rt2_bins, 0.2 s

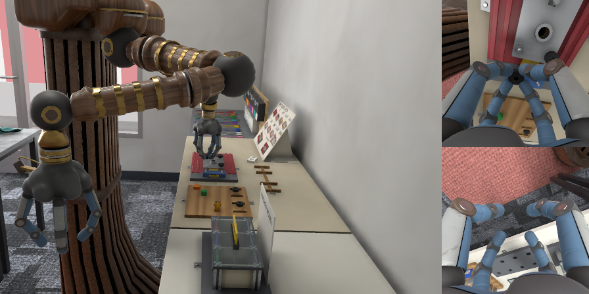R 47 -720 199, 0 0 -100, 94 34 0, 60, tips 0 -40 179, 40 0 179, 0 40 179, -40 0 179. L 366 194 104, 0 -1 -100, 53 85 -1, 23, tips 0 22 178, 19 0 178, 0 -21 178, -23 0 178. Base. Camera 349 -1459 644, 5 96 -29, 100 -3 5

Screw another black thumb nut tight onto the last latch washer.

0 128 128 128 128 128 128 177 128 128 128 128 128 128 128 128 128 128 128 128 129 146 121 128 128 154 244 128 128 128 128 129 128 128 128 128 128 128 128 128 128 128
